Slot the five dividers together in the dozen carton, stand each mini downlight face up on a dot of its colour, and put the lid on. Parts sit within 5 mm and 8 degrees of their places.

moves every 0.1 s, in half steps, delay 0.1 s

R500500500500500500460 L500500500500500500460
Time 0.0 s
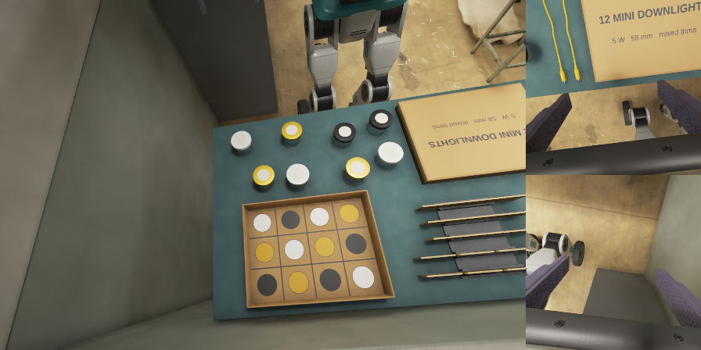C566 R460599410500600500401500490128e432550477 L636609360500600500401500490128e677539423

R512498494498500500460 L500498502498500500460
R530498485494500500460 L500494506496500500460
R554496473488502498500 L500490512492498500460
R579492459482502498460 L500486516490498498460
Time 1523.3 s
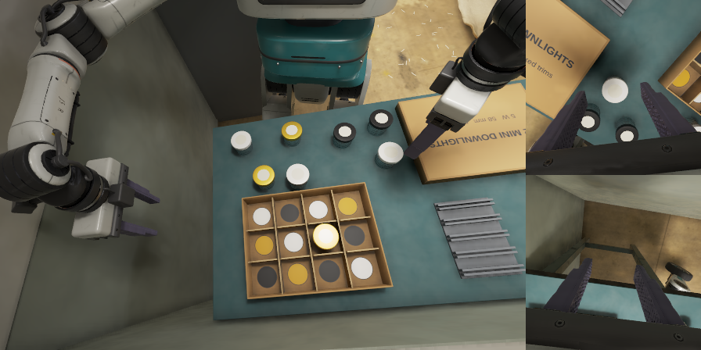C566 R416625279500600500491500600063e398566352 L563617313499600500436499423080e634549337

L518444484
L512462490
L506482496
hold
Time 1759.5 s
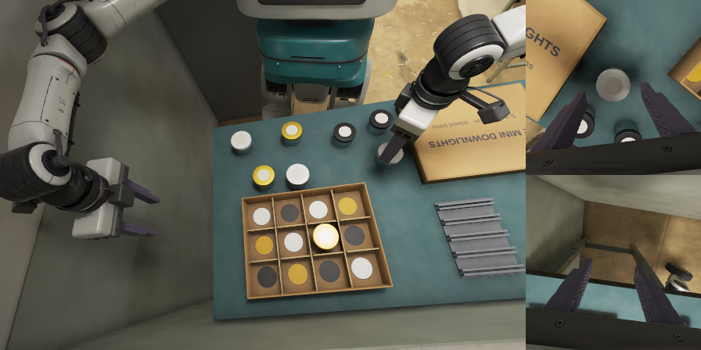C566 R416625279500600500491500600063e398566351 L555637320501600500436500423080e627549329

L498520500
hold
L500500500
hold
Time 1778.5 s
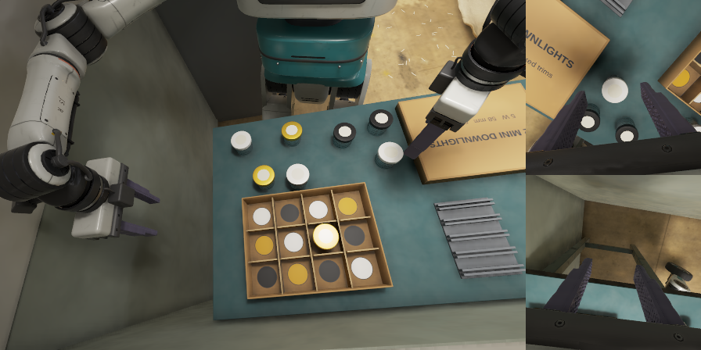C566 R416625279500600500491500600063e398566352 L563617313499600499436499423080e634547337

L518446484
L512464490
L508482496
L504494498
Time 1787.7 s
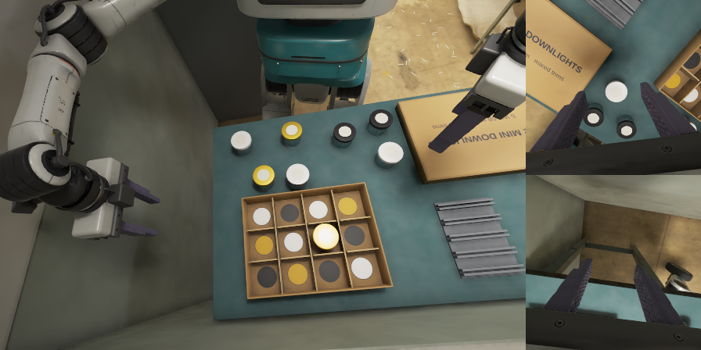C566 R416625279500600500491500600063e398566351 L566606310500600500436500423080e635546340

L486534512
L478554518
L470570525
L466584529e482504472
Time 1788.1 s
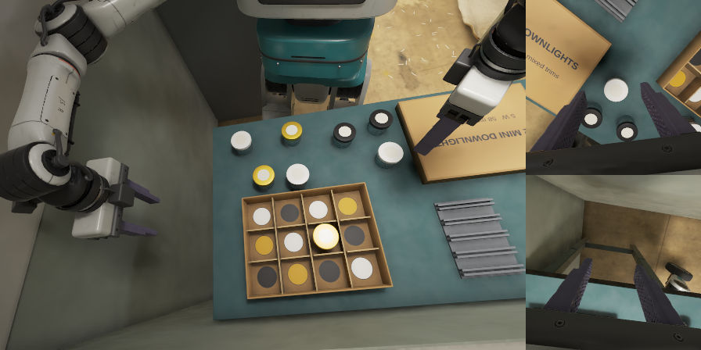C566 R416625279500600500491500600063e398566352 L563615313500600500436501423080e634547338

L466592529e477504466
L470586525
L478574518
L488556510
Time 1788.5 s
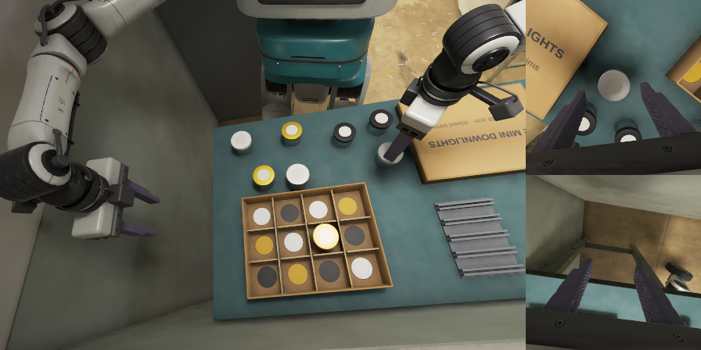C566 R416625279500600500491500600063e398566352 L556634319501600500436501423080e628548331

L494538504
L498520502
L500506500
hold
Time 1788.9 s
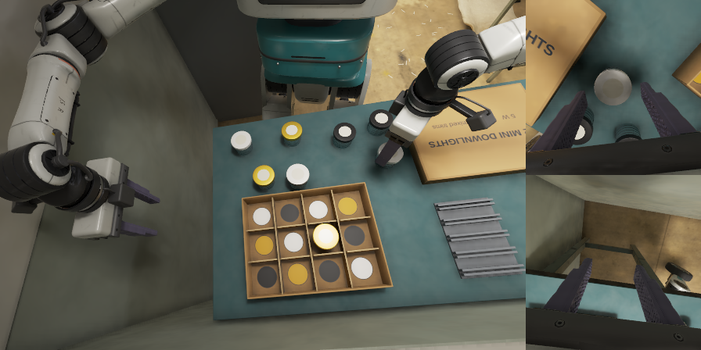C566 R416625279500600500491500600063e398566352 L555641320500600500436500423080e626551327

hold
hold
L504484496
L512466492
L518448486
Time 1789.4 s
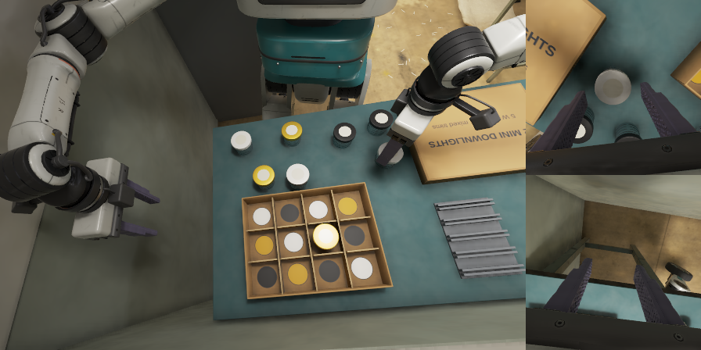C566 R416625279500600500491500600063e398566352 L555638319500600500436500423080e627551328

L524430480e525484536
L530414475e525482540
L532406473e525486538
L530412475
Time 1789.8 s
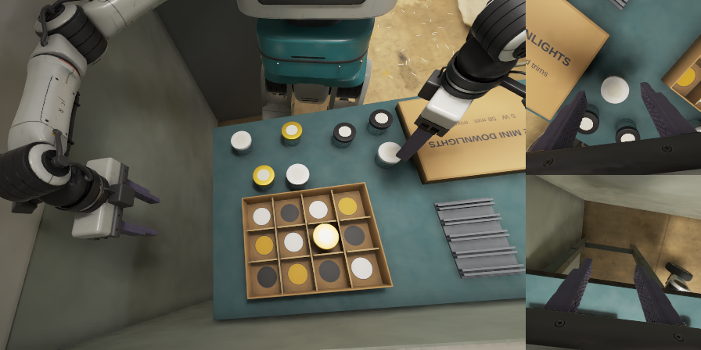C566 R416625279500600500491500600063e398566352 L561622315500600500436500423080e632548336

L524424480
L518446484
L512464488
L506482494
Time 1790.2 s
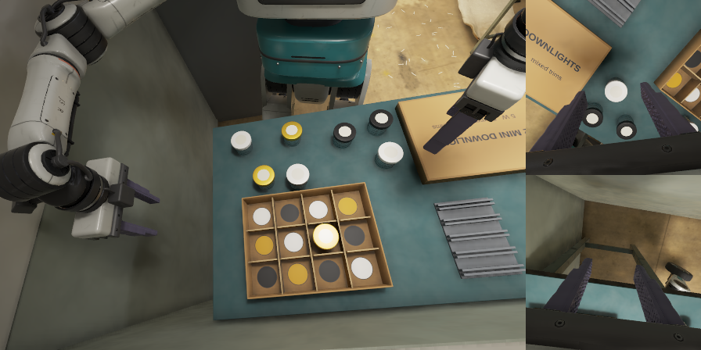C566 R416625279500600500491500600063e398566352 L566607311500600500436500423080e635546340

hold
L500500500498500500500
hold
hold
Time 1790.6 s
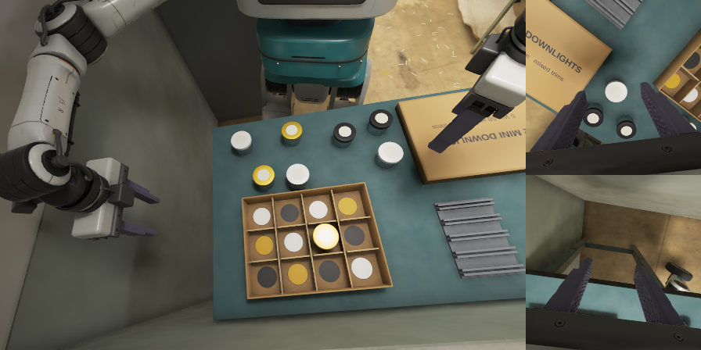C566 R416625279500600500491500600063e398566352 L566606310500600500436500423080e635546340

L494516506
L486534512
L478554518
L470570525e486500480
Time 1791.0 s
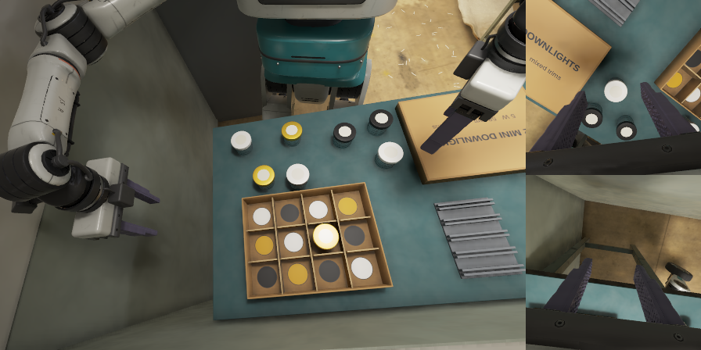C566 R416625279500600500491500600063e398566352 L564611312500600499436499423080e635547340

L466584529e480500472
L466590529e475506464
L472586524e473514462
L480574518e477516468
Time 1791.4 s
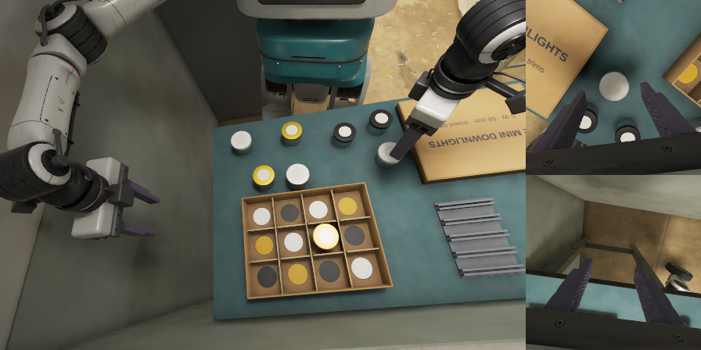C566 R416625279500600500491500600063e398566351 L557629318501600500436500423080e630547333

L488556510
L494538504
L498520502
hold
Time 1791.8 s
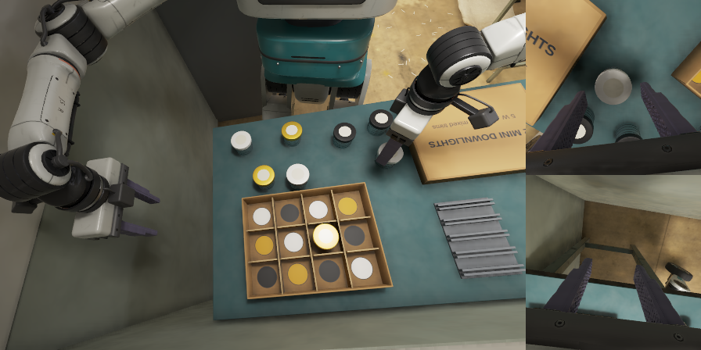C566 R416625279500600500491500600063e398566351 L555641320500600500436500423080e626550328

L500500500
hold
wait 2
L504486496
L510468490
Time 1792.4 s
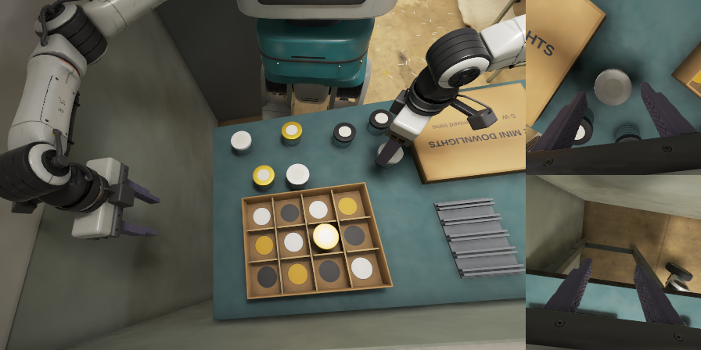C566 R416625279500600500491500600063e398566352 L555640320500600500436500423080e626551327

L518446486
L524430482
L530414475
L532406473
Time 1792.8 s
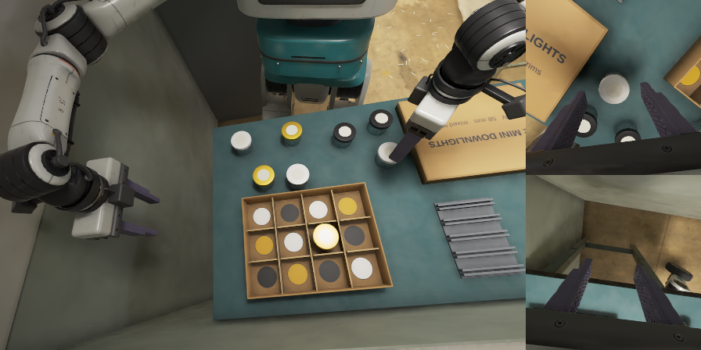C566 R416625279500600500491500600063e398566352 L559627316499600499436499423080e631549333

L530412475
L526424480
L518444484
L512464490
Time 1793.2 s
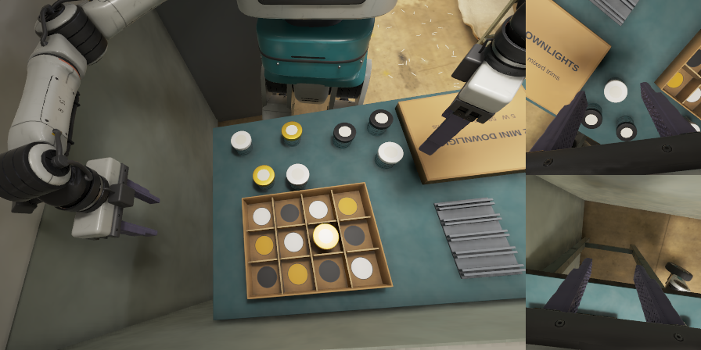C566 R416625279500600500491500600063e398566352 L565609311499600499436499423080e635548340

L506482496
L502494498
hold
hold
hold
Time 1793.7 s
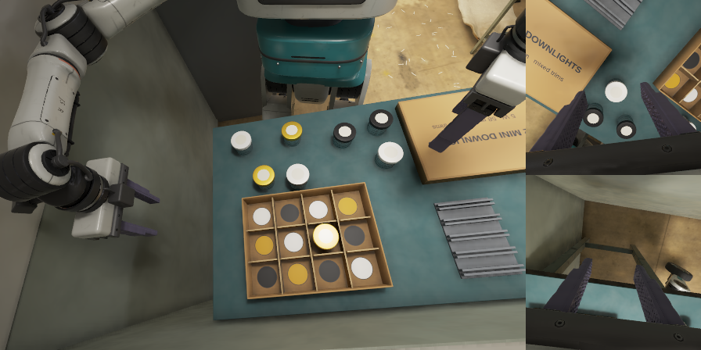C566 R416625279500600500491500600063e398566352 L566606310500600500436499423080e635547340

L494516504
L486534510
L476554518e492498488
L470570525
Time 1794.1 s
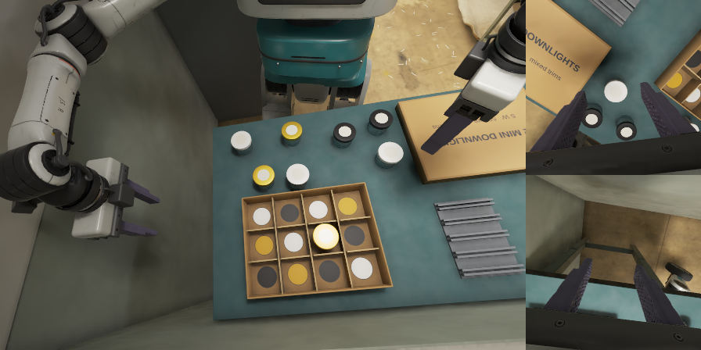C566 R416625279500600500491500600063e398566352 L564611312500600500436500423080e635548339

L466584529
L465592531502498500500
L470586525
L478574518e475510468
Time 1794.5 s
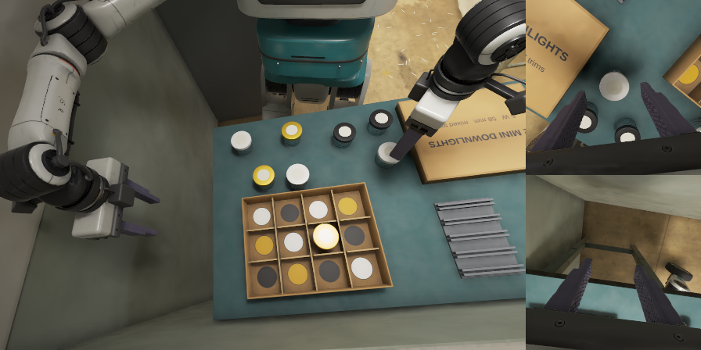C566 R416625279500600500491500600063e398566352 L557629318501600500437501423080e630549333

L488556510e486508480
L494538504
L498520502
hold
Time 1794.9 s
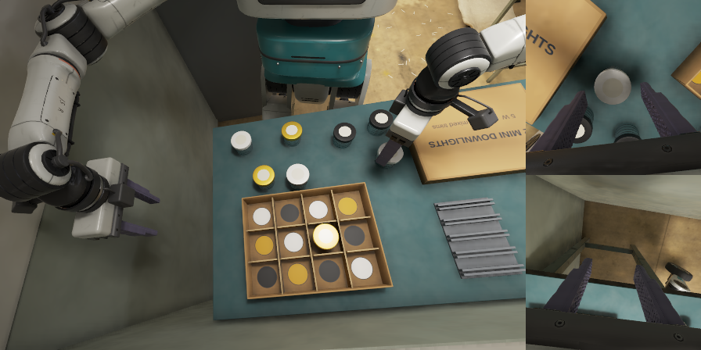C566 R416625279500600500491500600063e398566351 L555641320501600500437501423080e626551327

hold
hold
L504484494
L510466490
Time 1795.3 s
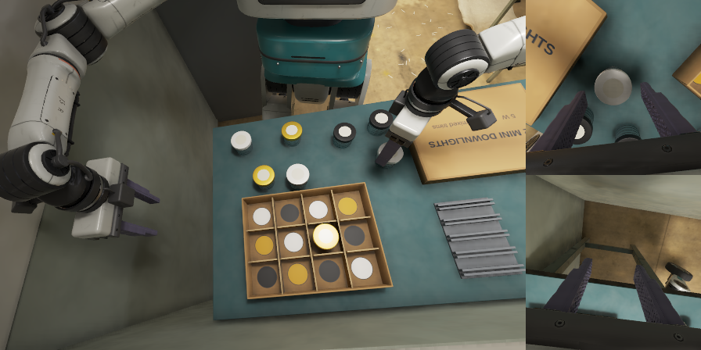C566 R416625279500600500491500600063e398566352 L555641320500600500437501423080e626551327

L518446486
L524430480
L530414475
L532406473e523484536
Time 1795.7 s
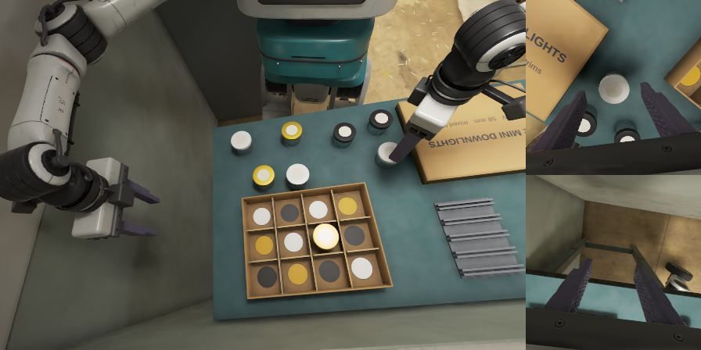C566 R416625279500600500491500600063e398566351 L559627316500600500437500423080e631550333

L530412475e514482528
L526424480e508484520
L518446486
L512464490
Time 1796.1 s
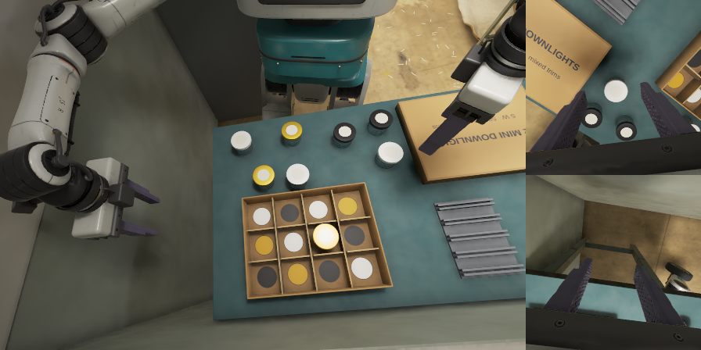C566 R416625279500600500491500600063e398566352 L565609311500600500437500423080e635547340

L506482494
hold
hold
hold
L494516506
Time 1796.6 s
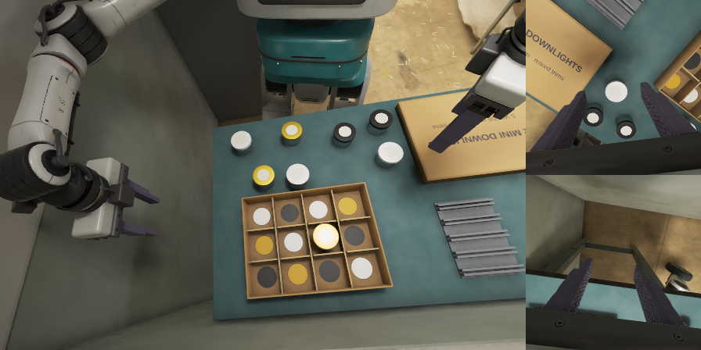C566 R416625279500600500491500600063e398566352 L566606310500600500437500423080e635546340

L486534512
L478554518
L470570525
L466584527
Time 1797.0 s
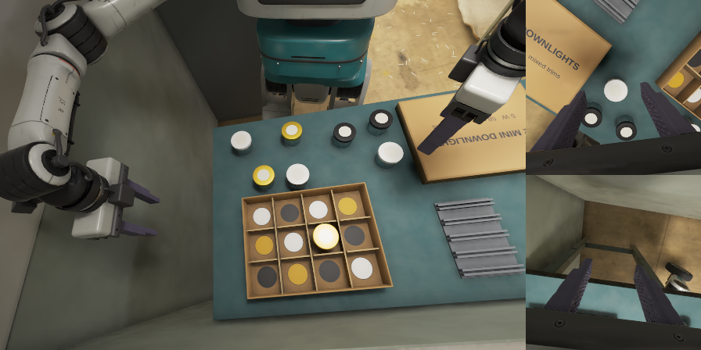C566 R416625279500600500491500600063e398566352 L564613313500600500437501423080e634547338

L466592529498502502500e477506468
L470586525
L478572518
L488556510
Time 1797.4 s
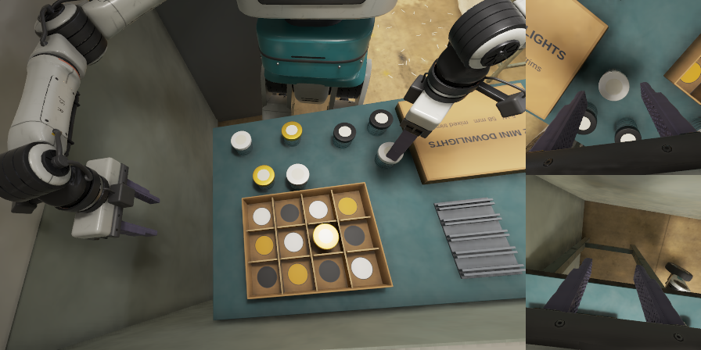C566 R416625279500600500491500600063e398566351 L557632318500600500436500423080e629548331

L496540504
L498520500
hold
hold
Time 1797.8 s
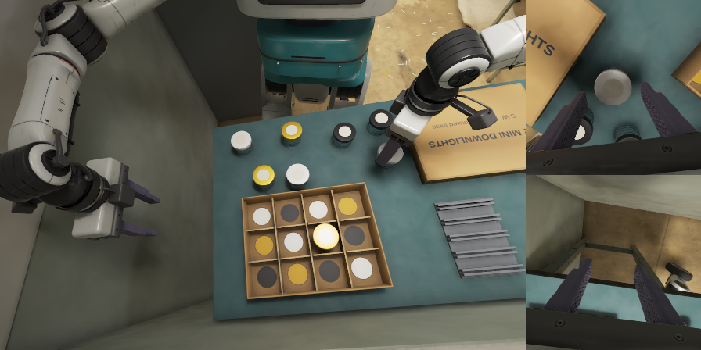C566 R416625279500600500491500600063e398566351 L555641320500600500436500423080e626551327

hold
hold
L504484496
L510468492
L518448486
